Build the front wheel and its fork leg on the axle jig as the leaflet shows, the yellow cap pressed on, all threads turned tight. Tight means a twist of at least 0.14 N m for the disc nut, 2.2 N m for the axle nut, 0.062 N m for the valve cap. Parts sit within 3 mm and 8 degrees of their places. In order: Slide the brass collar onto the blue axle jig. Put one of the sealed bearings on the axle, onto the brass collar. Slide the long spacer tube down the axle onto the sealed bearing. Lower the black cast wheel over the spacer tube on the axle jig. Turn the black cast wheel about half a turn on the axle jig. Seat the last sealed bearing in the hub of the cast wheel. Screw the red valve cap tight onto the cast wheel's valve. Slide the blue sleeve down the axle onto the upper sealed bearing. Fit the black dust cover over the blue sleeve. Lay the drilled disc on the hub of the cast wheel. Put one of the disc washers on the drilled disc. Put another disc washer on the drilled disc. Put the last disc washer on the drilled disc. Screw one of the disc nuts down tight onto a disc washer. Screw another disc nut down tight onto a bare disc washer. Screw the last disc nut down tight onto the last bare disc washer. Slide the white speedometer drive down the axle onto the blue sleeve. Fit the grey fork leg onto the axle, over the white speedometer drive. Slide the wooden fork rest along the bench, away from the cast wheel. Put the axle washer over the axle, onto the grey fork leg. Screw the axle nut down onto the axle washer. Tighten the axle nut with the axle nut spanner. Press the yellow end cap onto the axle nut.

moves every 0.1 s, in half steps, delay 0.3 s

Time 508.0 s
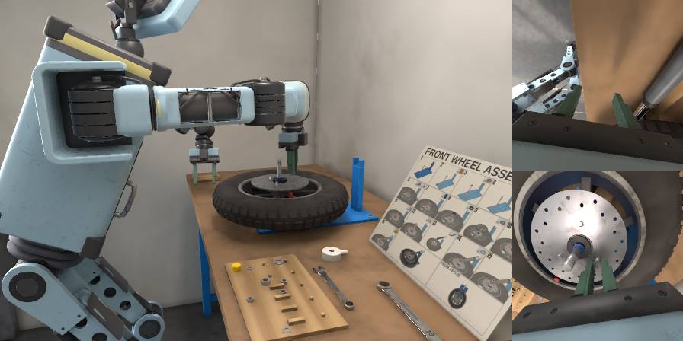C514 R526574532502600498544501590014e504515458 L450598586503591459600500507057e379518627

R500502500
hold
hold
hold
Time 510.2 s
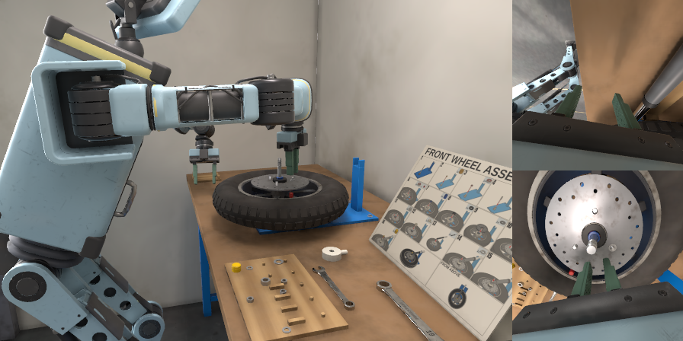C514 R525572520502600498553501585021e508514445 L450598586503591459600500507057e379518627

R486514394498528501500e495500396
R487516396500528500500e488500400
R487518396501526502500e479504398
R487524396499526503500
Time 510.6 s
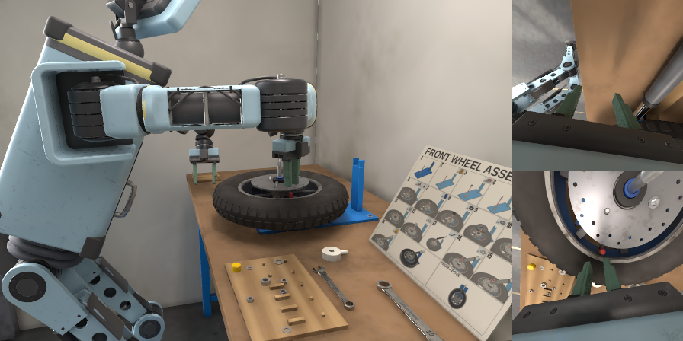C514 R522574496501600499569500572021e511514420 L450598586503591459600500507057e379518627

R487528396498526501500
R487530396500526500500
R488532397500526500500
R487532398498526501500e448508412
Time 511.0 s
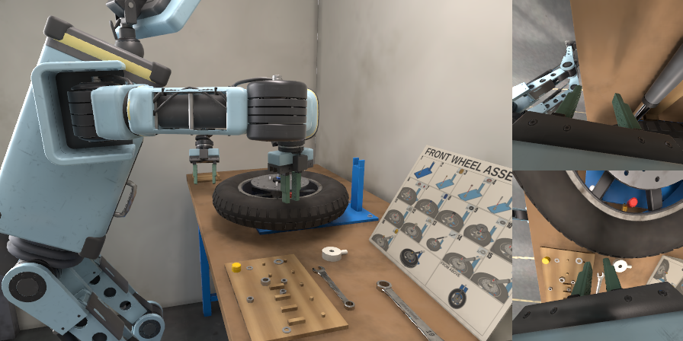C514 R520579473500600499583500556021e507515398 L450598586503591459600500507057e379518627

R487530398500526500500e441502416
R488530397500526500500
R488530397501526502500
R488532397501526502500
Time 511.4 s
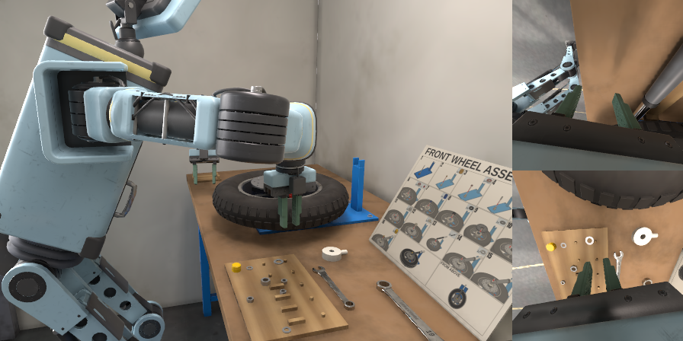C514 R517585450500600499592500539021e497518377 L450598586503591459600500507057e379518627

R488532397500526500500
R487532398497526499500
R487532398500526500500
R488530402500524500500
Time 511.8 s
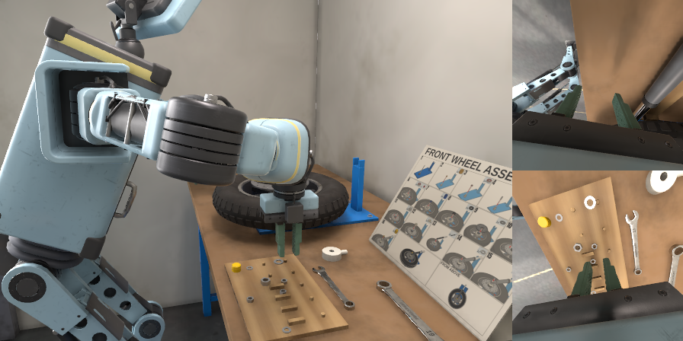C514 R515592427499600500598501519021e481519360 L450598586503591459600500507057e379518627

R490528408500522500500
R493520431500518500500
R495512457500512500500
R497506481
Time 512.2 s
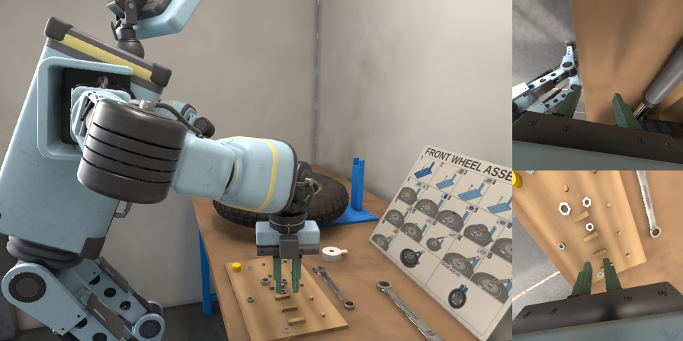C514 R512599405499600500600501500021e465519349 L450598586503591459600500507057e379518627

R499502494
hold
hold
hold
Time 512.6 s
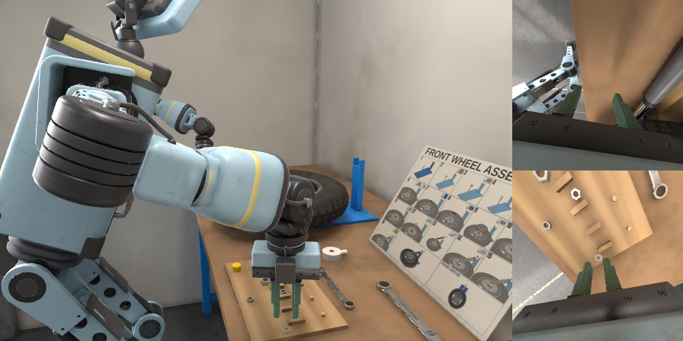C514 R511603395499600501599501490021e458519346 L450598586503591459600500507057e379519627

R501500502
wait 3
R500506500
R501514502
R501524502497500499500
R503528501
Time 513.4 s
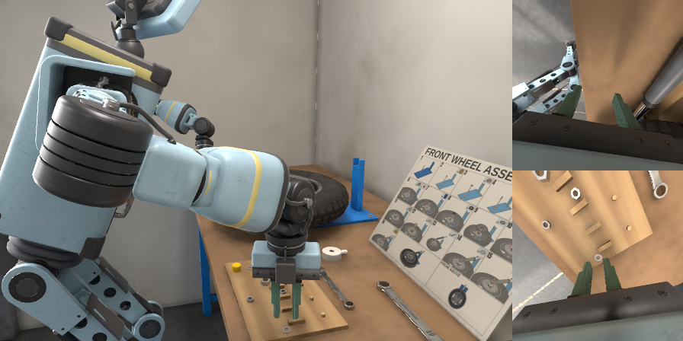C514 R511603394499600501600501490021e458519346 L450598586502591459600500507057e379519627

R503524501
R500518500
R498514501
R500510500
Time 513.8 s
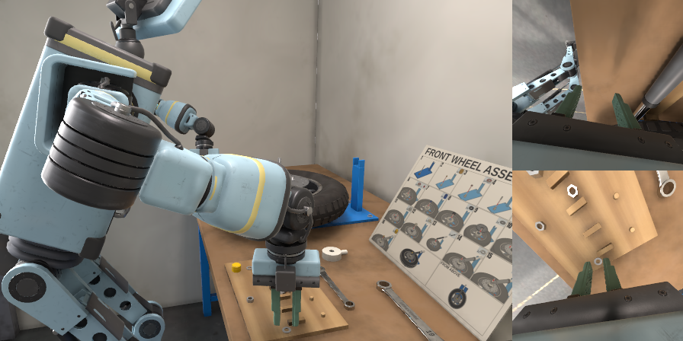C514 R511607395500600500600500490021e460520347 L450598586502591459600500507057e379519627

hold
hold
R499502498500500500496
hold
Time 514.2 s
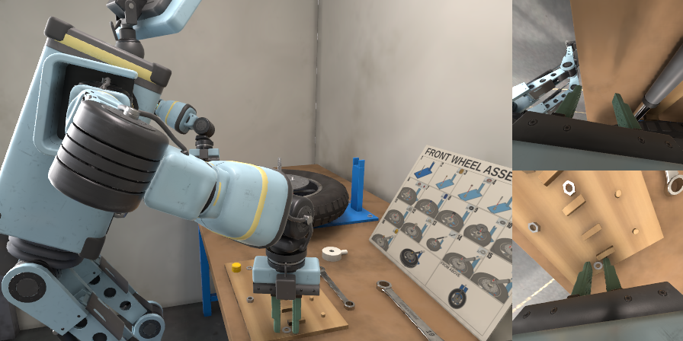C514 R511610395500600500600500490021e461520347 L450598586503591459600500507057e379518627

R502502499500500500496
R502502499
R500502500500500500496
hold
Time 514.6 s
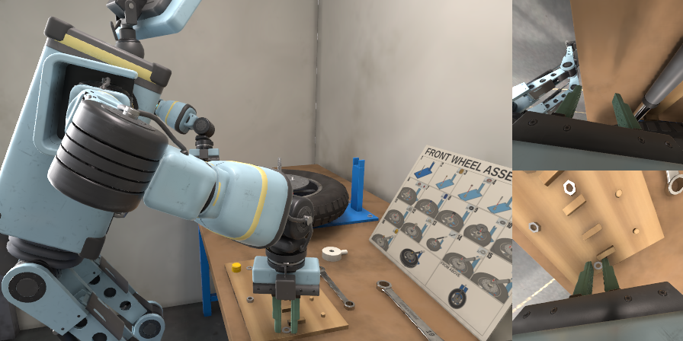C514 R511610395500600500600500490016e461520347 L450598586503591459600500507057e379519627

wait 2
R500490500
R499478507
R501464527500496500500
R500456550500492500500
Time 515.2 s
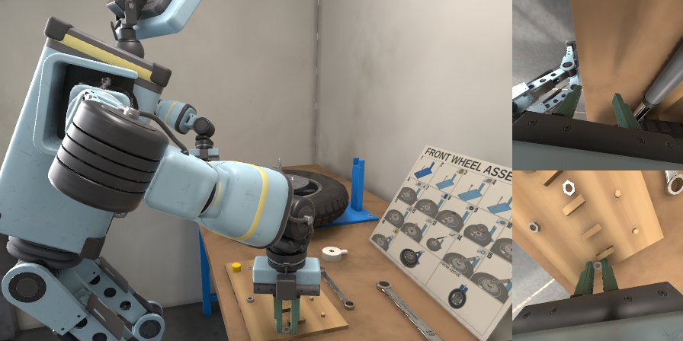C514 R511610395499600500599501490015e461520347 L450598586502591459600500507057e379519627

R501460574500488500500e542494519
R501466590500486500500
R500468598500486500500
R498472598500484500500
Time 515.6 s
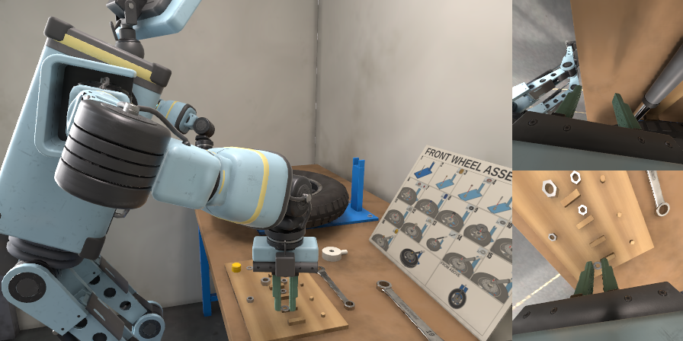C514 R511602403500600500600500494015e462520348 L450598586503591459600500507057e379519627

R499472600500484500500
R499470600500486500500
R499470600500486500500
R498470598501484502500e568492572
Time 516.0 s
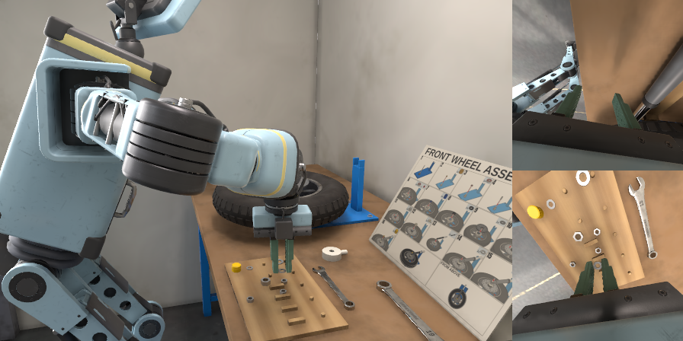C514 R511595424500600499600500506015e476520356 L450598586502591459600500507057e379518627

R500470598501484502500e565484574
R501470599500486500500
R498470598500484500500
R500468598502484499500
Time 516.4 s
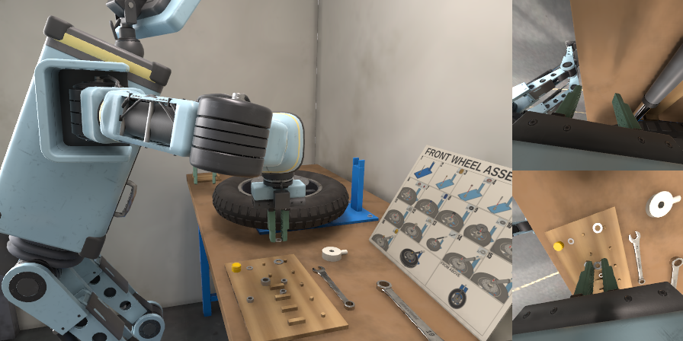C514 R510588446500600499598500518015e492519370 L450598586503591459600500507057e379518627

R500470598502486499500
R499472600500486500500e537486598
R499476600500484500500e530484599
R499480600500484500500e522490597
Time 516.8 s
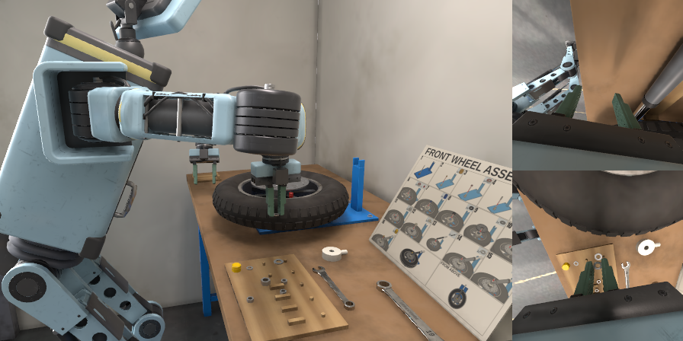C514 R510582468500600499596500529015e504517389 L450598586502591459600500507057e379518627

R499484600500484500500e515494596
R500484602502484499500e509494597
R500486602502484499500e503496598
R500484602500484500500e495496598
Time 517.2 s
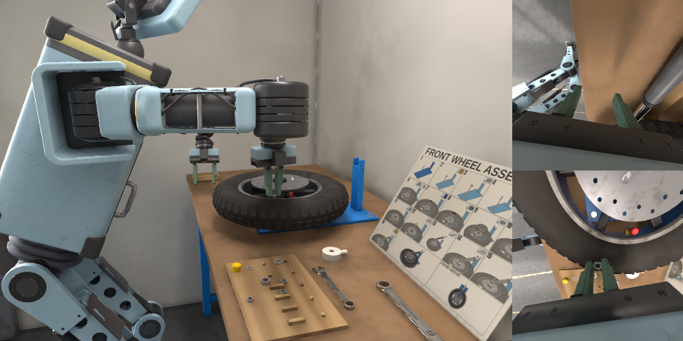C514 R509576490500600498592501540015e510515411 L450598586503591459600500507057e379518627

R499484600500484500500e488496601
R499486600502484499500e482496598
R500488598502486499500e476496595
R500488589501486497500
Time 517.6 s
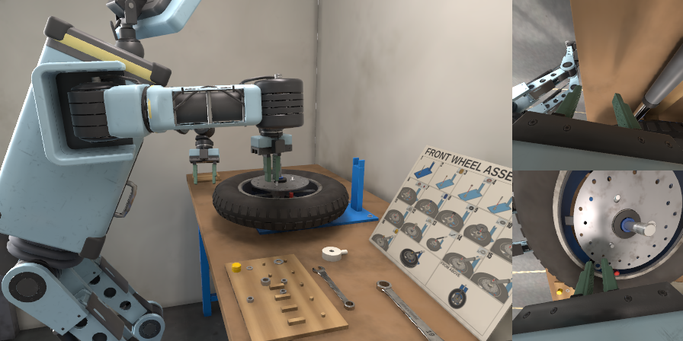C514 R509573513500600498586501551015e511513433 L450598586503591459600500507057e379518627

R499492566501490497500
R502496546500492500500
R502498521
hold
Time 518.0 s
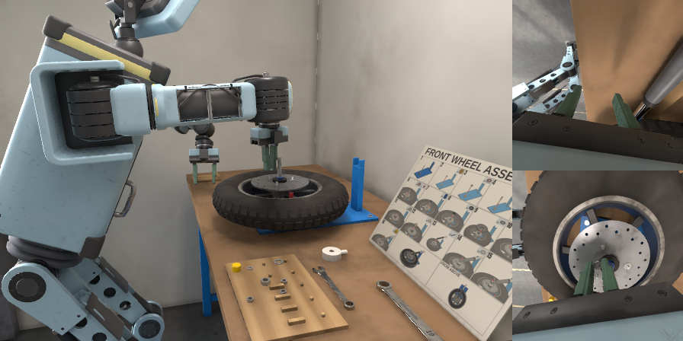C514 R508570532501600498580500560015e505513454 L450598586503591459600500507057e379518627

hold
hold
hold
hold
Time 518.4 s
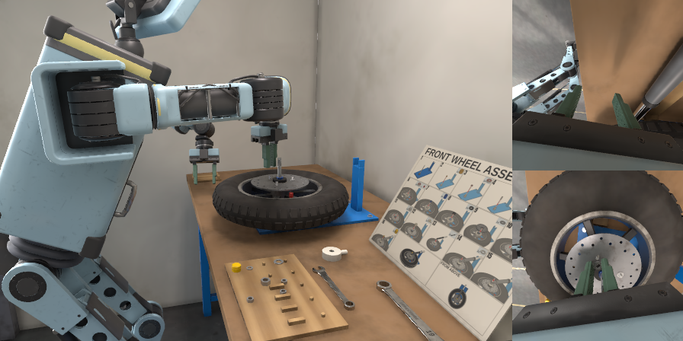C514 R508570537501600499579500562015e503513460 L450598586502591459600500507057e379518627

hold
R500506500
R500514500
R498522501
R498526501
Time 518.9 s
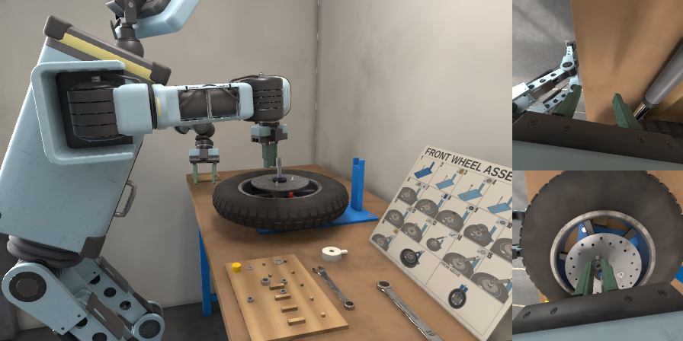C514 R509570537501600499579500562015e503513460 L450598586503591459600500507057e379518627

R500526500
R500520500499500498500
R500512500
R500508500
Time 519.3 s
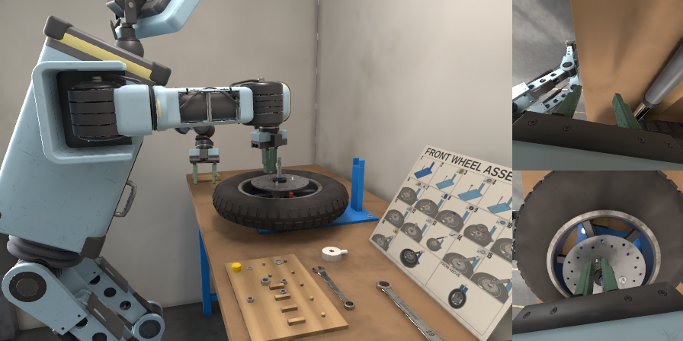C514 R508575537501600499579500562015e503515460 L450598586502591459600500507057e379518627

hold
hold
hold
hold
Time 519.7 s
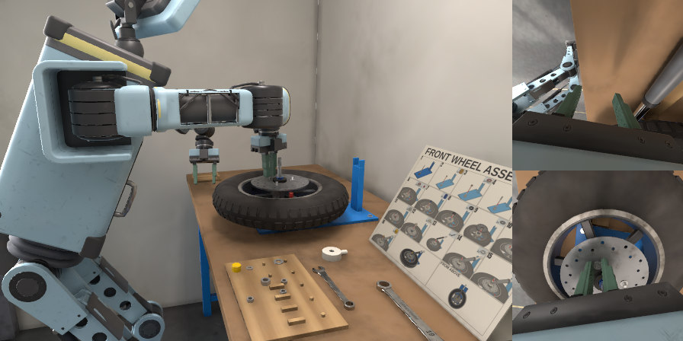C514 R508577537502600498579500562015e502517461 L450598586503591459600500507057e379518627

hold
hold
hold
R500500500500500500510
R500500500500500500507
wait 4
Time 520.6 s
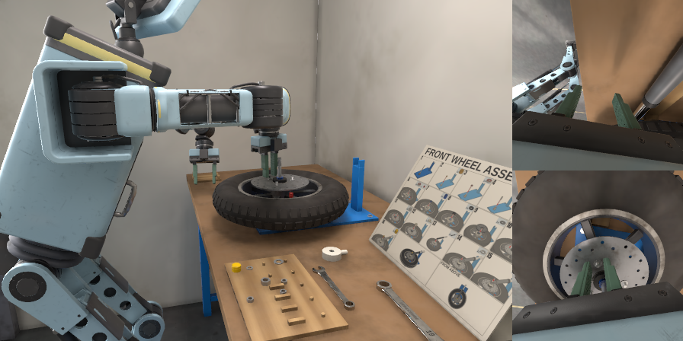C514 R508577537502600498579500562022e502517461 L450598586502591459600500507057e379518627

R500486500
R499470498
R498444492500498500500e505464488
R497424481501496502500e509456479
R496424466500494500500e512456464
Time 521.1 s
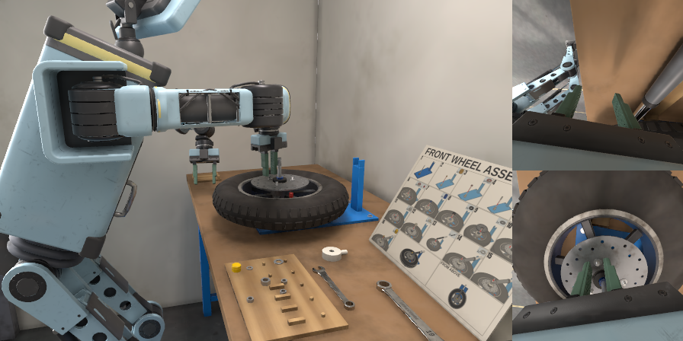C514 R508575537502600498579500562022e503517461 L450598586502591459600500507057e379518627

R492442452500492500500
R488476434501488502500
R485510417498486501500
R483530409498484501500
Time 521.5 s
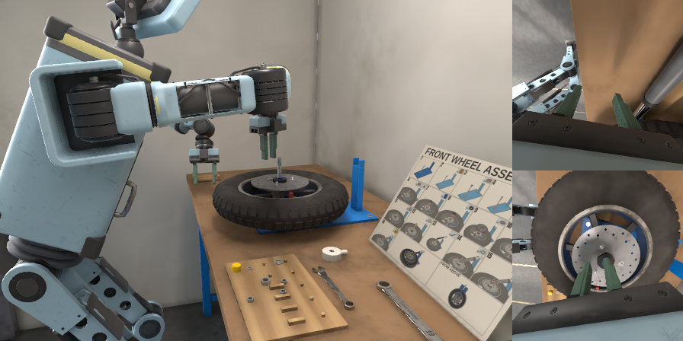C514 R507560531502600499576499565022e505508456 L450598586503591459600500507057e379518627

R484540406501484502500e517518405
R483542405501484502500
R481542406500484500500
R482542407500484500500
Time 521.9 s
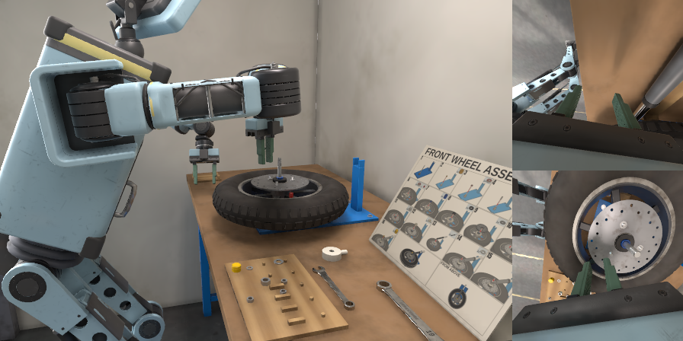C514 R504563513502600499569500573022e510508439 L450598586503591459600500507057e379518627

R484542406498484501500
R483542405498484501500e486518410
R483544409500484500500e481516413
R483552414500484500500e476522417
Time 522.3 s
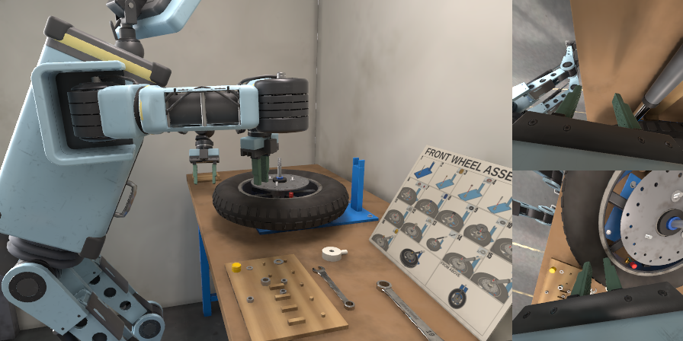C514 R501572492502600500559499581022e511513418 L450598586503591459600500507057e379518627

R485560417498484501500e473528419
R486564419498486501500e468528424
R486566423500488500500
R487566430500488500500
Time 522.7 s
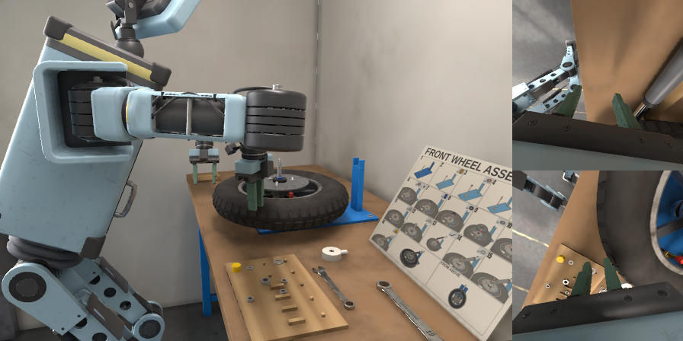C514 R498583472502600500549499587022e507518398 L450598586502591459600500507057e379518627

R489560438500488500500
R493544456
R496528475500496500500
R499514489
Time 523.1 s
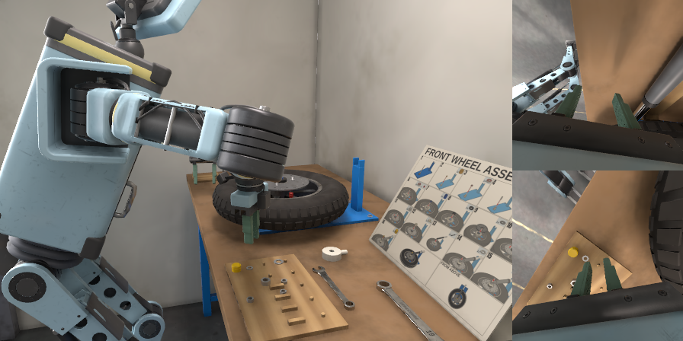C514 R495598456501600500540499592022e499524382 L450598586503591459600500507057e379518627

hold
hold
hold
hold
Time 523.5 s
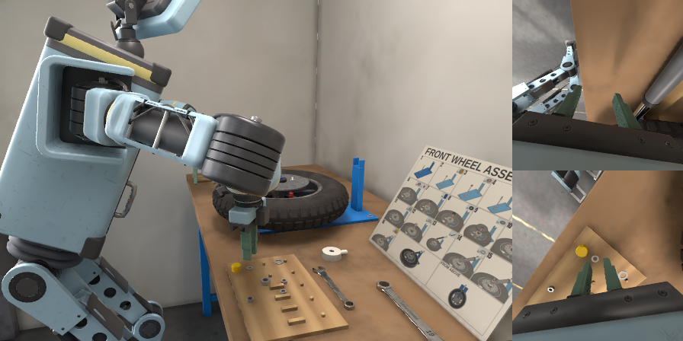C514 R494603451501600500537499593022e495527376 L450598586503591459600500507057e379518627

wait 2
R499506498498500501500
R498514496
R497522495
R497526495501500502500
R500524496
R501518497e500504504
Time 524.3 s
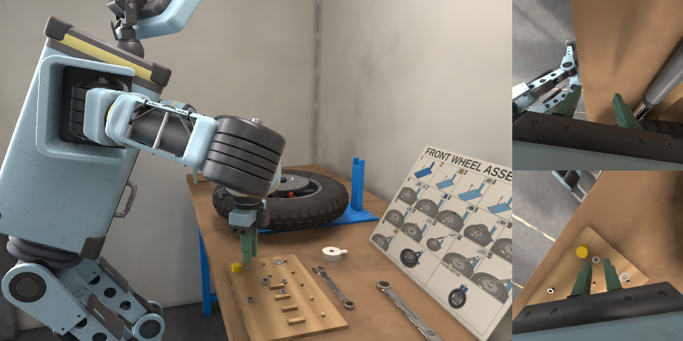C514 R494605450500600500537500593022e495528376 L450598586502591459600500507057e379518627

R500512500e503500505
R500508500
hold
R500502500500500500496
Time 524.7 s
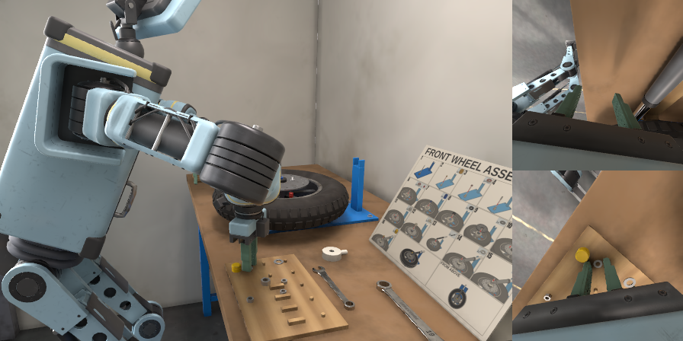C514 R494610449500600500537500593022e495530376 L450598586503591459600500507057e379518627

hold
R499502503500500500496
hold
R500502500500500500496
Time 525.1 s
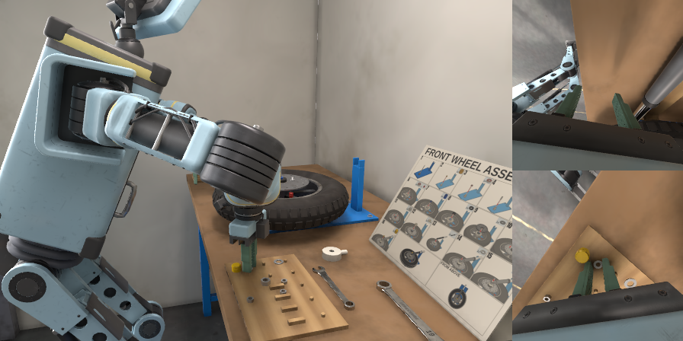C514 R494610449500600500537500593018e495530376 L450598586502591459600500507057e379518627

hold
hold
hold
R501492506500498500496
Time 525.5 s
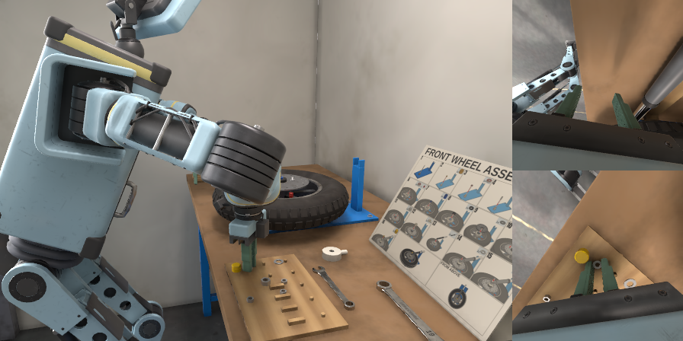C514 R494610450500600499537501593015e495530377 L450598586502591459600500507057e379518627

R502478512500494500500
R509458529500488500500
R514444547500482500500
R519436560500476500500
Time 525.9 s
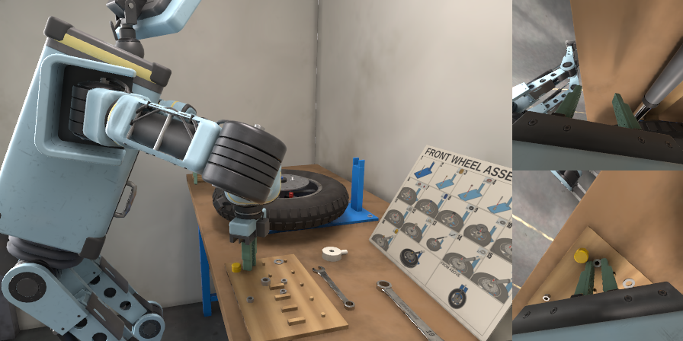C514 R494609450500600500536500593014e495530377 L450598586502591459600500507057e379518627

R521436568500474500500e536464560
R520436571500472500500
R520434571500472500500
R520438571501472502500
